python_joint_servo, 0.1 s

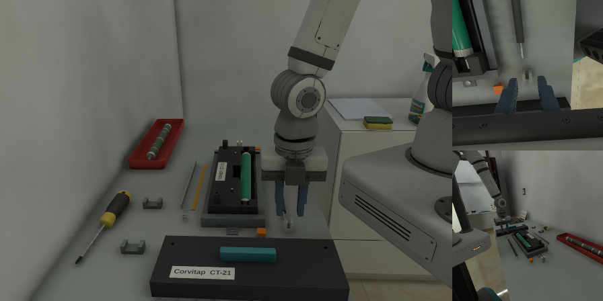R joints -82 24 136 0 21 -70, 109 355 53, 0 -1 -100, -46 -89 0, 28. Torso joints 549. Base. Camera -323 661 422, 84 -35 -43, -39 -92 -2
arm.servo_j([-1.433, 0.414, 2.372, -0.004, 0.361, -1.223])
arm.gripper.move(0.028)
torso.move(0.549)
base.move(0.000, 0.000, 0.000)

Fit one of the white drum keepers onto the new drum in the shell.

arm.servo_j([-1.429, 0.416, 2.373, 0.002, 0.357, -1.233])
